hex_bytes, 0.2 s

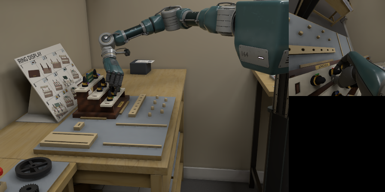R -147 381 1282, -22 96 -15, 55 -1 -84, 8, tips 16 30 124, 16 64 125, 6 44 68, -10 41 61, -22 40 55. Base. Camera 478, -1 30 95, 100 4 0

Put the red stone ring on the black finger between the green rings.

800800800800800800EA07F77D38077FD827807800800800800800800800800800800800800
